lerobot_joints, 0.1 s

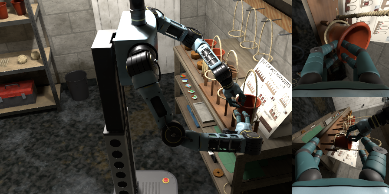R joints 20 31 -15 69 102 -88 -85, 475 -179 1012, -3 92 -38, 18 38 91, 100, tips 19 -58 131, 19 58 131, -19 58 131, -19 -58 131. L joints 58 17 -87 87 30 -79 -96, 528 33 974, 48 8 -87, 87 11 49, 0, tips 19 7 131, 19 -10 131, -19 -9 131, -19 9 131. Torso joints 877. Base. Camera 171 -1207 1931, -8 81 -59, 100 4 -7
{"right_j1.pos": 20.3, "right_j2.pos": 31.3, "right_j3.pos": -15.4, "right_j4.pos": 68.6, "right_j5.pos": 101.9, "right_j6.pos": -88.2, "right_j7.pos": -84.9, "right_grip.pos": 89, "right_thumb_x.pos": 18.7, "right_thumb_y.pos": -58.2, "right_thumb_z.pos": 130.9, "right_index_x.pos": 18.6, "right_index_y.pos": 57.7, "right_index_z.pos": 131.1, "right_middle_x.pos": -18.6, "right_middle_y.pos": 58.3, "right_middle_z.pos": 131.0, "right_ring_x.pos": -18.6, "right_ring_y.pos": -58.4, "right_ring_z.pos": 131.1, "left_j1.pos": 58.1, "left_j2.pos": 17.3, "left_j3.pos": -87.2, "left_j4.pos": 87.2, "left_j5.pos": 30.1, "left_j6.pos": -78.6, "left_j7.pos": -96.1, "left_grip.pos": 0, "left_thumb_x.pos": 18.9, "left_thumb_y.pos": 6.6, "left_thumb_z.pos": 131.4, "left_index_x.pos": 18.6, "left_index_y.pos": -9.8, "left_index_z.pos": 131.2, "left_middle_x.pos": -18.6, "left_middle_y.pos": -8.8, "left_middle_z.pos": 131.2, "left_ring_x.pos": -18.6, "left_ring_y.pos": 8.6, "left_ring_z.pos": 131.0, "t1.pos": 877.1, "forward.pos": 0.0, "left.pos": 0.0, "turn_left.pos": 0.0}

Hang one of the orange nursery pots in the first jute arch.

{"right_j1.pos": 20.3, "right_j2.pos": 31.2, "right_j3.pos": -15.4, "right_j4.pos": 68.5, "right_j5.pos": 101.9, "right_j6.pos": -88.2, "right_j7.pos": -84.9, "right_grip.pos": 90, "right_thumb_x.pos": 18.7, "right_thumb_y.pos": -58.4, "right_thumb_z.pos": 130.9, "right_index_x.pos": 18.6, "right_index_y.pos": 58.0, "right_index_z.pos": 131.0, "right_middle_x.pos": -18.6, "right_middle_y.pos": 57.6, "right_middle_z.pos": 130.9, "right_ring_x.pos": -18.6, "right_ring_y.pos": -57.6, "right_ring_z.pos": 131.0, "left_j1.pos": 54.7, "left_j2.pos": 15.1, "left_j3.pos": -89.4, "left_j4.pos": 80.6, "left_j5.pos": 26.7, "left_j6.pos": -72.8, "left_j7.pos": -94.9, "left_grip.pos": 0, "left_thumb_x.pos": 19.0, "left_thumb_y.pos": 0.6, "left_thumb_z.pos": 129.0, "left_index_x.pos": 18.6, "left_index_y.pos": -0.9, "left_index_z.pos": 127.8, "left_middle_x.pos": -18.6, "left_middle_y.pos": -0.9, "left_middle_z.pos": 128.0, "left_ring_x.pos": -18.6, "left_ring_y.pos": 1.5, "left_ring_z.pos": 127.8, "t1.pos": 877.2, "forward.pos": 0.0, "left.pos": 0.2, "turn_left.pos": 0.0}
